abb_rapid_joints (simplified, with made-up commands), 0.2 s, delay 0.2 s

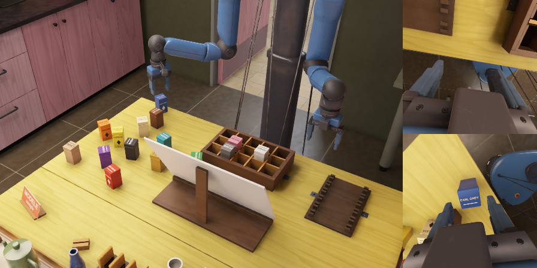R joints 40 -7 115 0 -109 75, 316 -412 116, 0 0 -100, -91 41 0, 62. L joints 30 -15 125 0 -110 -30, 300 341 127, 0 0 -100, 0 -100 0, 94. Torso joints 824. Base. Camera 1581 624 1074, -67 -43 -60, -54 84 0
T_ROB_R: MoveAbsJ [39.9,-6.6,115.2,0.1,-108.8,74.6], v10, fine, tool0;
T_ROB_R: g_MoveTo 62.1;
T_ROB_L: MoveAbsJ [29.6,-15.1,124.8,0.0,-109.6,-29.7], v10, fine, tool0;
T_ROB_L: g_MoveTo 94.0;
Set_torso [823.9];
Set_base [0.0,0.0,0.0];

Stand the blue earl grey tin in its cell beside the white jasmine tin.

T_ROB_R: MoveAbsJ [39.7,-7.0,112.6,0.0,-105.7,74.6], v100, fine, tool0;
